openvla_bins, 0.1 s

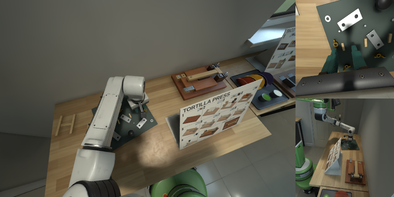R -46 56 575, 1 46 89, -88 43 -21, 37. Base. Head -17 63. Camera 619, 0 -45 -89

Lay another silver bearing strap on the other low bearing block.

112 134 127 128 119 108 100 128 128 128 128 128
